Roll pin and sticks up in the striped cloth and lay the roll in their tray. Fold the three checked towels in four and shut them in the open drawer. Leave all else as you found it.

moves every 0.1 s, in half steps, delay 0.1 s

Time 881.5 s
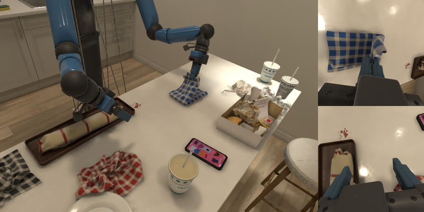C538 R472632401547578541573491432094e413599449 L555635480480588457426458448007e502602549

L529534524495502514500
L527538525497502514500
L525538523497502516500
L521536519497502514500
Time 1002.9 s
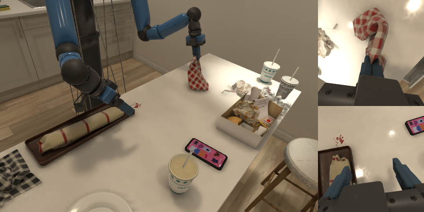C538 R476623401553578532567484427094e413601451 L563626525526596486416529545006e486611563

R500478496496506498500 L502500580500476498500
R502478496496506498500 L500500582500474498500
R502480496496506496500 L499500584500472498500
R500480496496506496500 L499502584498472498500
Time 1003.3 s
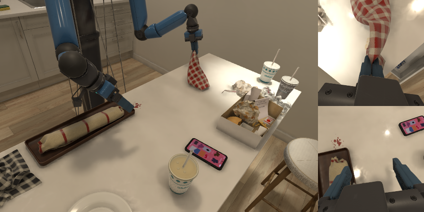C538 R476619400557578527563481425094e412601452 L563626543529595491409531528006e481612568

R500480496496504496500 L497502584498472498500
R500478496496504496500 L493502585500470498500
R500478496496506496500 L490502583500470498500
R500480496496506496500 L488504581498472498500
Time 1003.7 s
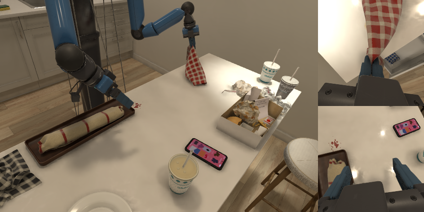C538 R476615399559577523560477423094e412601452 L562627560532595495406532509006e476612570

R500480498496506496500 L488504579498472498500
R500478498496506496500 L484504575500470498500
R500478496494504498500 L480504571500470500500
R500480496496504498500 L476510571498472502500
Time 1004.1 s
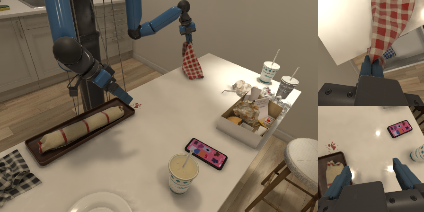C538 R476609398562577517555472422094e411602453 L559628578534594501407533485006e470613572

R500478496496506496500 L470518574496470506500
R500478496496506496500 L466526574496470508500
R500478498496506496500 L464532572496470508500
R500478498498506496500 L465538564496470508500
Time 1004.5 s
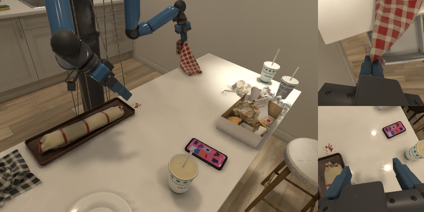C538 R476605397565575511551468420094e411602453 L551633595528596505411528463006e466613571

R500480498498506496500 L469542556496470508500
R500480496498506496500 L476544539496472508500
R500478496498508498500 L481548525495472510500
R500478496498508498500 L483558511493476516500
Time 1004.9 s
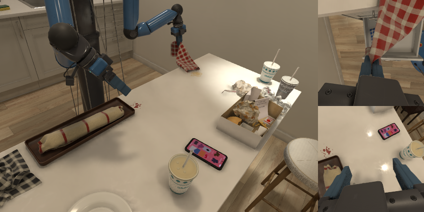C538 R476600396567574507546466418094e411602453 L546643604520598507420520444006e465613570

R500478498498506496500 L482566499489482521500
R498480498500506496500 L479576491487484523500
R498478498498506496500 L477582487487484521500
R498478496498506496500 L477582483489484521500
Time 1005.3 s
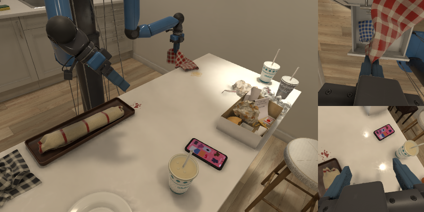C538 R476595396569572502541463416094e411602453 L541660602503600499427502432006e467613571

R498480496498506498500 L477578481489486521500
R500480496498508498500 L477572477491492517500
R500478496498508496500 L475570473493496514500
R498478496500506496500 L470568470493500514500
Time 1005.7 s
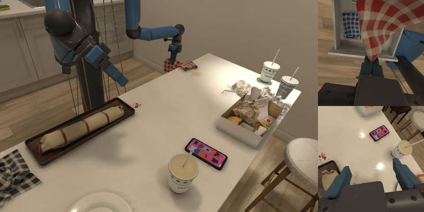C538 R476591395571571497535461415094e411602452 L536677598490599492432487427006e468613572

R498478496500506496500 L468566466493500514500
R498480496498506496500 L466562464495500512500
R498480498498506498500 L466560464497500510500
R498478498498508498500 L464560462496500506500
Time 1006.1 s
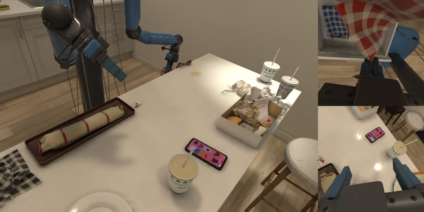C538 R475586394572569493531460414094e411601451 L529692590480597488434478428006e468613572

R500478496498508496500 L466558464
R500484496 L470546470498500502500
R498488498500502498500 L479530477
L489514489498500500500
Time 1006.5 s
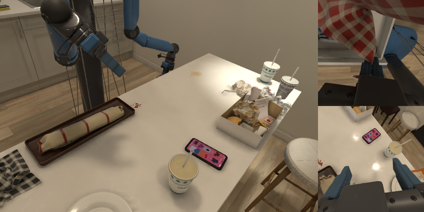C538 R475583394573567490526458413094e411601451 L523702583478597487435476428006e465613571

R500498500498502500500
hold
R500498502500500500500
L500500500
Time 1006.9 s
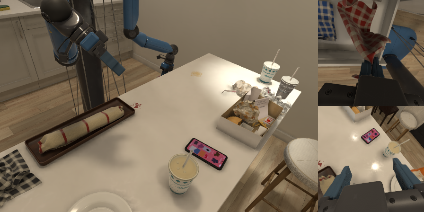C538 R475582394573567489526458413094e411601451 L522702583478597486434475429006e465613571

hold
R500504498 L500504500
R500514500e500512500 L500512500e498514500
R500524500e500526498 L500524500e496528498
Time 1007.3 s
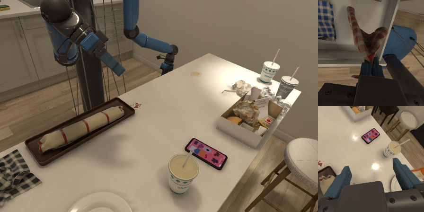C538 R475583393573567489526458413094e411601451 L522703583478597486434475429006e465613571

R500534500e500536498 L500534500e496538498
R500544500e498542502 L500544500e500540500
R500552500e496546508 L500552500e504542502
R500548500e498544504 L500548500e502542500
